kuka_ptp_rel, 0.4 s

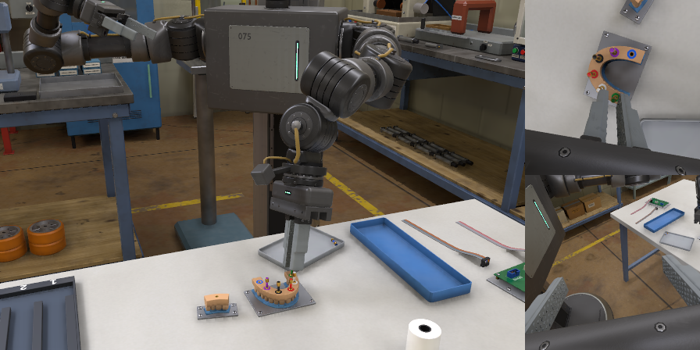R joints 75 63 -25 123 -66 51 -97, 378 -227 340, -8 90 -42, 99 13 10, 110. L joints 87 11 -66 32 -79 -27 56, 762 221 52, 34 -1 -94, -70 -67 -24, 12. Torso joints 608. Camera 1464 377 480, -89 -26 -37, -28 96 0

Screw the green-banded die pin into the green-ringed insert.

L: PTP_REL {A1 -2.32, A2 -0.42, A3 10.46, A4 -1.02, A5 -1.10, A6 -9.23, A7 43.24}
